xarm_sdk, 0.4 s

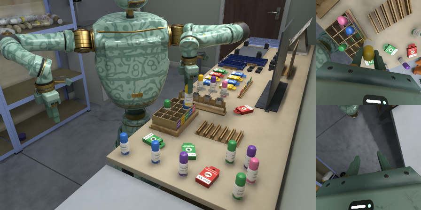R 410 -369 187, 0 1 -100, 86 52 0, 51. L 358 210 221, 0 3 -100, 100 2 0, 31. Base. Camera 1335 -135 697, -86 18 -48, 21 98 -2
right.set_servo_cartesian([410.1, -368.5, 186.6, 179.8, -0.6, 121.0])
right.set_gripper_position(390)
left.set_servo_cartesian([357.6, 210.4, 221.0, 179.8, -1.5, 91.4])
left.set_gripper_position(237)
base.move(0.0, 0.0, 0.0)

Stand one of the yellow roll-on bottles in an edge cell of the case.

right.set_servo_cartesian([410.1, -368.6, 186.6, 179.8, -0.6, 121.0])
left.set_servo_cartesian([332.0, 173.8, 220.5, 180.2, -1.1, 91.4])
left.set_gripper_position(198)
base.move(0.1, 0.0, 0.0)
